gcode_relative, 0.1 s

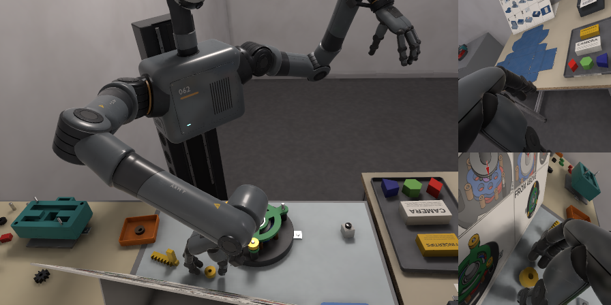R 502 -241 24, 1 1 -100, -72 -69 -1, 40, tips 16 18 124, 26 75 124, 6 75 124, -13 40 66. L 371 504 280, 0 0 -100, -100 0 0, 96, tips 17 13 122, 29 -106 123, 6 -107 125, -18 -107 121. Base. Camera 935 -371 663, -72 37 -58, 53 84 -12

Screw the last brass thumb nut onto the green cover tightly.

T1 G91 G1 X0.1 Y0.0 Z-0.9 A0.0 B0.0 C0.0 S39.9
